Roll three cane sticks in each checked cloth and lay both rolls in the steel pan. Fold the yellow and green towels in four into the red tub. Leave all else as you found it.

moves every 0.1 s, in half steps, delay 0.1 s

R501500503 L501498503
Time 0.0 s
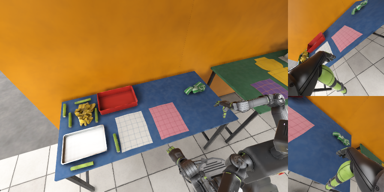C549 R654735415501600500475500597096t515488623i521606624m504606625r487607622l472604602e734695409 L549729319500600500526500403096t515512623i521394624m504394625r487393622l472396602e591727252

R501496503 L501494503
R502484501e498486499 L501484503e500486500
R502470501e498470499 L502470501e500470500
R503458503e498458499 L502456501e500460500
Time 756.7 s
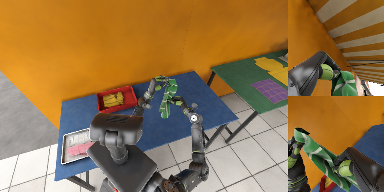C549 R543689408407511535535500594000t514541624i522549625m505548626r487547622l473549610e574717299 L536649415594480526528590468000t513461625i521454624m504451626r487453622l473451609e463741365

hold
hold
R509494493499502497500 L499498502499502504500
R520492488496506494500 L502498507496502509500
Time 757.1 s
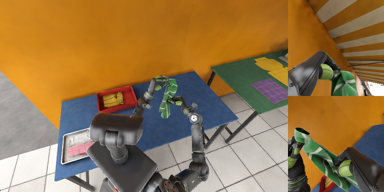C549 R544689408407511535535500594000t514541624i522549625m505548626r487547622l473549610e574717299 L536649415594480526528590468000t513461625i521454624m504451626r487453622l473451609e463741365

R523490485494506493500 L502496507498500512500
R523490485495506492500 L503496508498500510500
R524488483495506492500 L503498508498502510500
R521488485494506493500 L504500506498502512500
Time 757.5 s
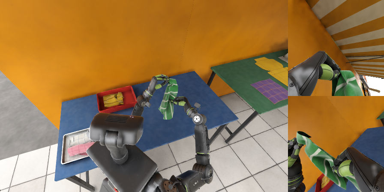C549 R550687405410518539540502592000t514541624i522549625m505548626r487547622l473549610e579713295 L537649417596489525519592466000t513461625i521454624m504451626r487453622l473451609e464739369

R521486485496506494500 L504498506498502512500
R521486485497506492500 L506498507498500510500
R521486485495506492500 L506500507498500510500e496490522
R521488485494506493500 L507500505498502512500e492490527
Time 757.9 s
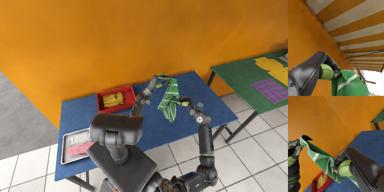C549 R554685402412523542544503590000t514541624i522549625m505548625r487547622l473549610e582711293 L539650419597497525512592464000t513461625i521454624m504451626r487453622l473451609e465738371

R519486484496506494500 L509500504498502512500e494488526
R518484481495506492500 L509502504498500512500e495488524
R518482481492510488500 L510500502497502514500e490486531
R518482481489514483500 L511502500497502518500e485480539
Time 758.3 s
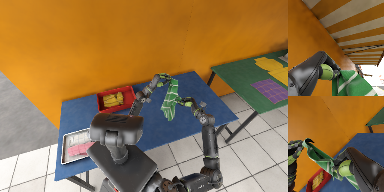C549 R560683398417532546550504587000t514541624i522549625m505548625r487547622l473549610e586706289 L541651420597508523502592462000t513460625i521454624m504451626r487453622l473451609e463735378

R516480481488514482500 L513502501497502518500e483476545
R515478478486514482500 L514504501497502518500e480474546
R515478478486516482500 L514506503496502520500e480472546
R515476478486516480500 L516506504496502520500e489472539
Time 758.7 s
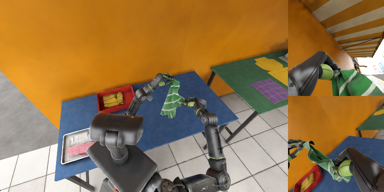C549 R564680395427546551559505581000t514541624i522550625m505548625r487547622l473549610e590700286 L544653421595520522490591460000t513460625i521453624m504451626r487453622l473451609e460731385

R515476478486516482500 L516508504495502519500e500474528
R515474478488516482500 L518508503495502519500
R514476480488516482500 L518508503497502518500
R512476481486514482500 L518510503497502518500
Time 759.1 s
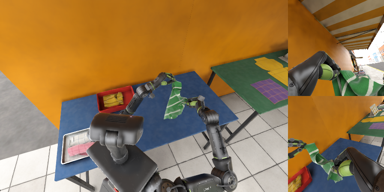C549 R569676390441560554569503572000t515541624i522550626m505548625r487547622l473549610e593691285 L548655422592535519476587457000t513460625i521453625m504450626r487453622l473451609e459725392

R511476483486514482500 L518510503496502520500
R511478483486514480500 L517508505496502520500
R510478485488516480500 L517508505496502520500
R509478488488516482500 L518508503496502520500
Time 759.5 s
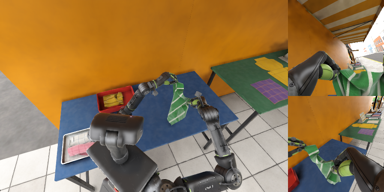C549 R572671387456573553577500564000t515541624i522550626m505547625r487547622l473549610e594682286 L552658423586548517463581455000t513460625i521453625m504450626r487453622l473451609e460719396

R510478491488514482500 L516506502497502518500
R510480491488514482500 L516506502497502518500
R510480491487514484500 L516508502496502520500
R508482490487514484500 L517506500496502520500t506470486
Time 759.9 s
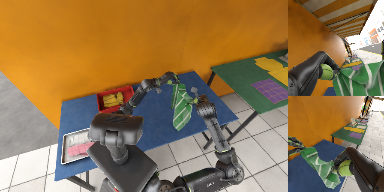C549 R576668385472582550584495555000t515541624i522550626m505547625r487547622l473549610e594674289 L556661424578561514451574454000t513460625i521453625m504450626r487453622l473451609e463713400

R507482492489514483500 L520506499497502518500
R509482493489514483500e492460516 L520506499497502518500
R509480493487514484500 L518508498496502520500
R507482492487514484500 L519506496495500519500
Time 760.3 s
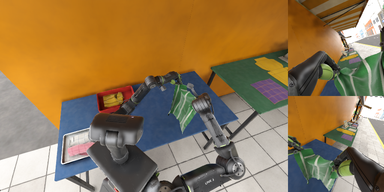C549 R579665383488589544588489546000t515541624i522550626m505547625r487547622l473549610e593667293 L560664424569572511440565453000t513459624i521453625m504450626r487453622l473451609e467706402

R507482494489514483500 L519504496497500518500
R508484497489514483500 L519506496497502518500
R508484497489514483500 L519508496496502520500
R506484496487514484500e485460516 L520508497496502520500
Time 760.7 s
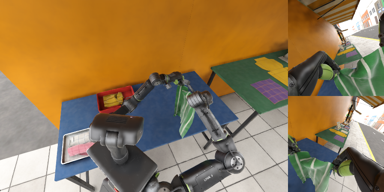C549 R582661382505593536591481537000t515542624i522550626m505547625r487547622l473549610e590658298 L565666424556582507430552452000t513459624i521453625m504450626r487453622l473451609e473698403

R505484498487514484500e485452511 L521508495497502518500e513458505
R504482500489514485500e484454509 L517506496498502516500e505456508
R503490499494508489500e489472506 L507502498498500510500e503472508
L501498498499500504500
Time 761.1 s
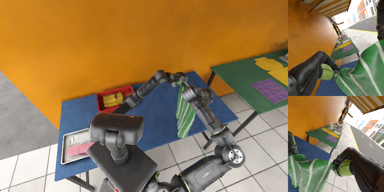C549 R584658382517595528592475531000t515542624i522550626m505547625r487547622l473549610e587650299 L568668423547588505424543452000t513459624i521453625m504450626r487453622l473451609e474691404

R499498497500500500500
hold
L499498497
R496498499
